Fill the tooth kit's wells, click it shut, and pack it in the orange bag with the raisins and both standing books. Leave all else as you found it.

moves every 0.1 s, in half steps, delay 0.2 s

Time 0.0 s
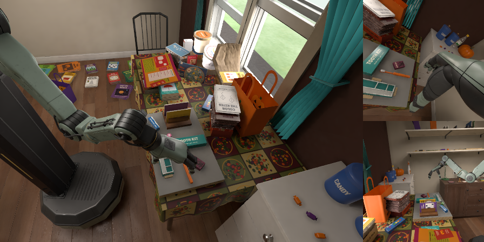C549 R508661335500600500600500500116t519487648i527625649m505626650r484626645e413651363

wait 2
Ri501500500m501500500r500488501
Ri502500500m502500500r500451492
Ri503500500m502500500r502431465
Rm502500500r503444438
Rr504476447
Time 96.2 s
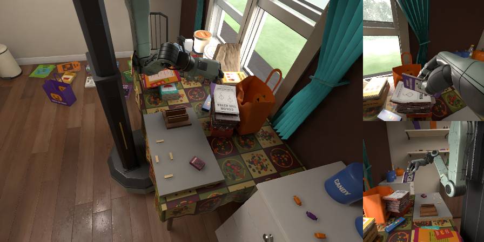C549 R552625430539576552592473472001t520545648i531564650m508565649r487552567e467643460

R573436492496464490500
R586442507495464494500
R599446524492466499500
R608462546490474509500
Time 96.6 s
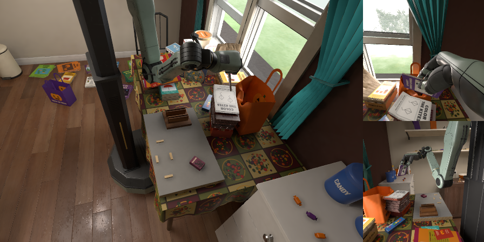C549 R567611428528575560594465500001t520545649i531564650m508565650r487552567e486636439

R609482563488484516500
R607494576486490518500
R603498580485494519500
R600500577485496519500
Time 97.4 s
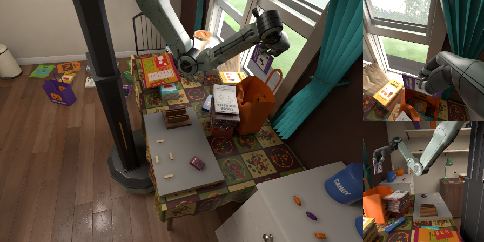C549 R610605455493587549596492528001t520545649i531564650m508565650r487552567e527614442

R505500506499502499500
hold
hold
hold
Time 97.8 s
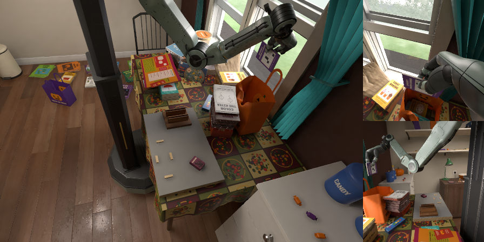C549 R614605459491588546596495528001t520545649i531564650m508565650r487552567e530612444

hold
hold
hold
hold
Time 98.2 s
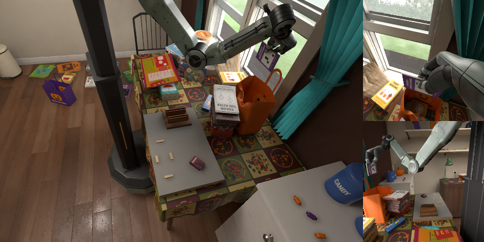C549 R615606459491588546596495528001t520545649i531564650m508565650r487552567e529613444

hold
R503522500499500501500
R503548500498500504500
R504580502500500506500
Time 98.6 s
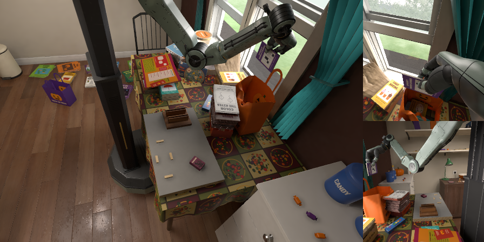C549 R614606459491588546596495528001t520545649i531564650m508565650r487552567e529613444

R504604502497500505500
R504618502497500505500
R504620502498500507500
R504618502498500507500
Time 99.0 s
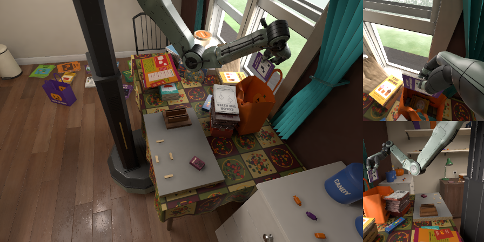C549 R615622459488588545596499528001t520545649i531564650m508565650r487552567e525617446

R504612502497500505500
R501610501497502505500t504518493m499490495
R500606500497502503500
R500604500498500504500
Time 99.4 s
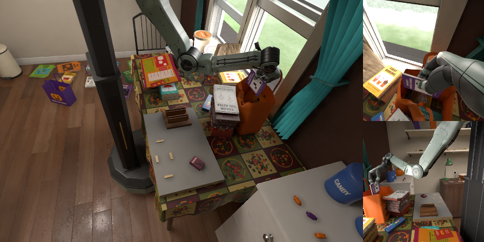C549 R616648459482588544596505529001t520545649i531564650m508565650r487552567e520622449

R500600500495500507500
R497594500494502511500
R495586497495502512500
R495570497496500511500
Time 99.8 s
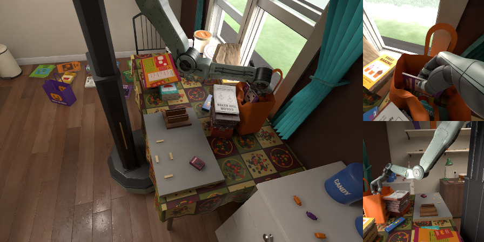C549 R616671459478588543595510529001t521545648i531564650m508564650r487552567e519623450

R496552498497500508500
R499536499496500504500
R500524500
R500510500t501519494m499491496
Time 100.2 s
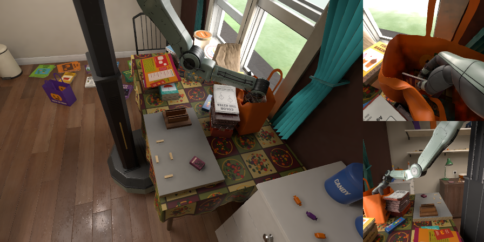C549 R614689459469586540594520528001t521545648i531564650m508564650r487552567e524619449

R499502501
hold
hold
hold
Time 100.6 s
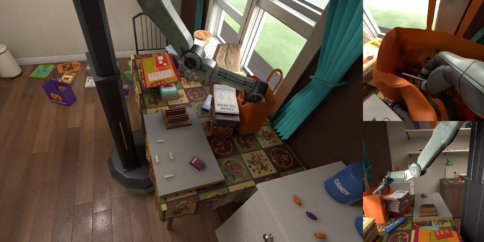C549 R614691459469587540594520528001t520545649i531564650m508565650r487552567e524619449

hold
hold
hold
hold
Rt501511496i498495498m499496497r500498503
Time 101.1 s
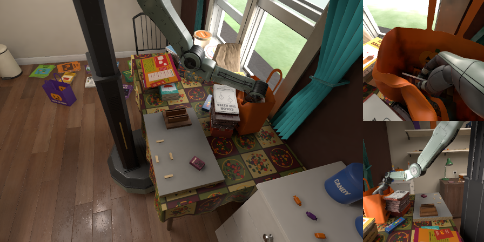C549 R614691459469587539594520528001t520545649i531564650m508565650r487552567e524619449

Rt500499499i499506500m500506499r500499506
Rt499491500i500511501m500511500r500497509
Rt499490500i501512500m500511500r500499507
Ri500507500r500499506
Rt500497500m500502500
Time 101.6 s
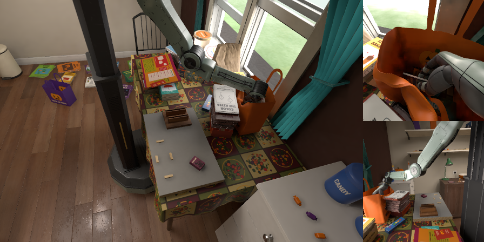C549 R614691459469587539594520528014t519540648i531573650m508573650r487549575e524619449

Rr500499502
Ri500499500
Rm500499500
hold
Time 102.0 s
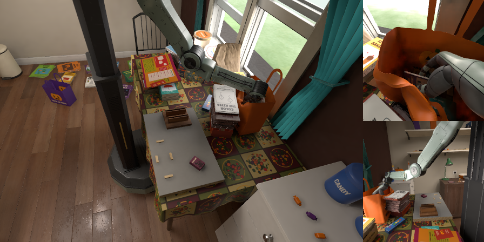C549 R614691459469587539594520528024t519535648i531577650m508577650r487548580e524619449

hold
hold
hold
hold
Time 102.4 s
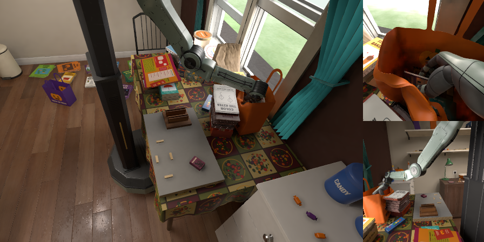C549 R614691459469587539594520528023t519535648i531576650m508577650r487548580e524619449

hold
R500480500
R500458500501502499500t500499500i500502500m500502500
R501442501503502495500
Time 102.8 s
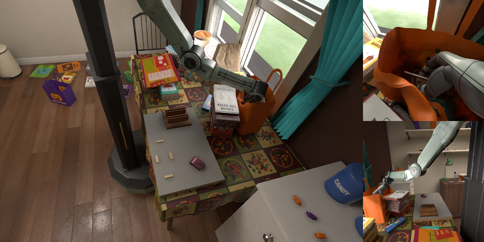C549 R614689459470587540594520528023t519535648i531576650m508577650r487548580e524619449

R501428501505500490500
R504408502505500488500
R507390502505500485500
R504380502505500488500
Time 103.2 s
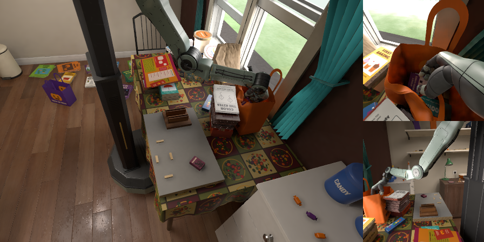C549 R615673459477588542595513527026t519534648i531578650m508578650r487548580e519623450

R500374500503498492500
R497374500505498493500
R496376498505500493500
R493378498505500493500
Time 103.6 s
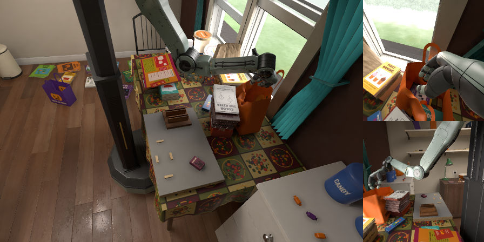C549 R616650459484589543596504527026t519534648i531578650m508579650r487548580e519623450

R492386497503498492500t500498500i500502500m500502500
R491412490503498492500t500495500i500505500m500505500
R487442477500498494500t500492500i500508500m500508500
R476470452493496495500t500490500i500510500m500510500
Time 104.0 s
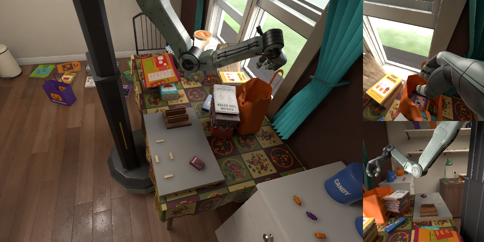C549 R614624459490589545596497527028t519533648i531580650m508580650r487548580e522620447

R465490427488496495500t501489500i500511500m500510500
R455500407483496496500t501491500i500508500m500508500
R447504395482494497500
R443514393482490495500
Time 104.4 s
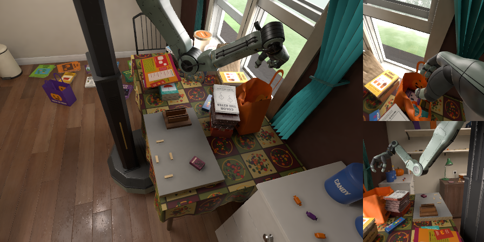C549 R609619446493592539595495529053t519521649i531592650m508592650r487548580e522619442

R441528400482488495500t500499500
R438544408485488498500
R436558415487486498500
R435572424489482496500
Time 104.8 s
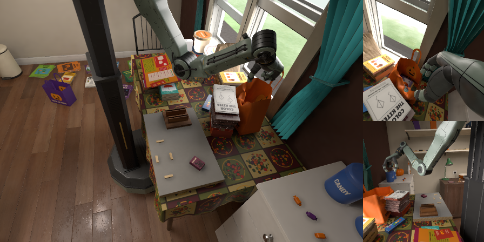C549 R594625420495597525592495538059t520517648i531595650m508595650r487548580e513620432

R436578431492482497500
R436582434492482497500
R435582435492482497500
R436582437492482497500
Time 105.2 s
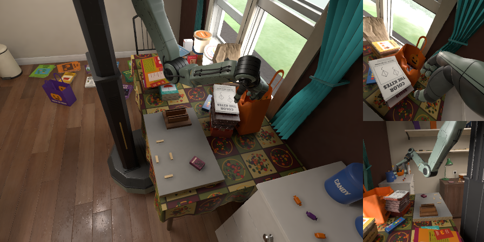C549 R581640406495598519587495549059t520517649i531595650m508595650r487548580e506624429

R437582435492482497500
R435582435490482498500
R435582435490482498500
R435582435492482497500
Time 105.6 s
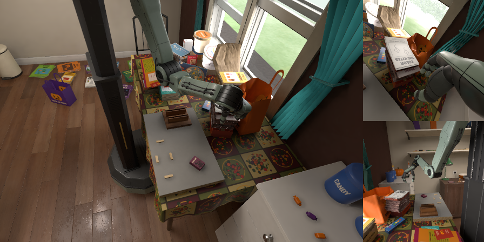C549 R565661389496599512578496562059t520517649i531595650m508595650r487548580e496627425

R435582435492482497500
R436582434490482498500
R437580435490482498500
R441578440490482498500
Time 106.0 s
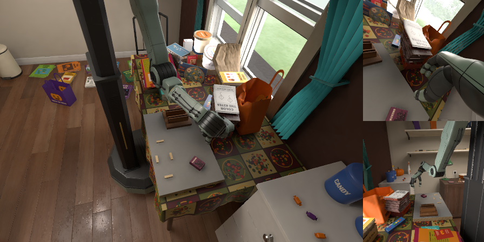C549 R553677376498600507570497571059t520517649i531595650m508595650r487548580e492626421

R446576449492484497500
R465560467493490498500
R484544482
R495524494
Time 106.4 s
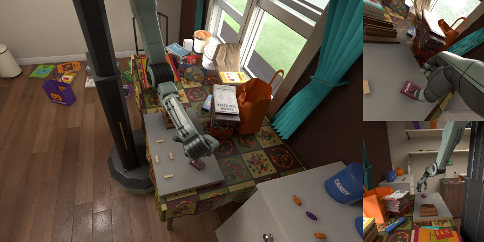C549 R540695363500600501560499580059t520517649i531595650m508595650r487548580e489620411

R500508500
hold
hold
R500498500
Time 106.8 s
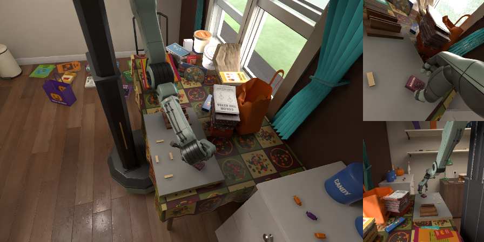C549 R539699363499600500560500580059t520517649i531595650m508595650r487548580e490619409

hold
hold
R500512500
R499524501500500497500
R497530500
